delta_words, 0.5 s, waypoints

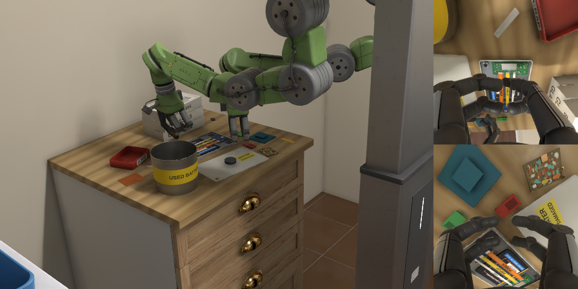R 32 710 1585, 2 100 -5, 7 -5 -100, 18, tips 18 -17 131, 18 17 131, -18 17 131, -18 -17 131. L -164 657 1528, 11 99 9, -64 0 77, 0, tips 0 0 147, 18 -11 108, -18 -11 108, -18 11 108. Base. Camera 1628, -2 41 91, 100 6 0

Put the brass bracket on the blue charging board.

R right 103 down 8 away 17 tipaway 2 cw 34 close 1t500500500i500500500m500500500r500500500 L right 0 tipaway 0t500500500i500499501m500500500r500500500 B500500500
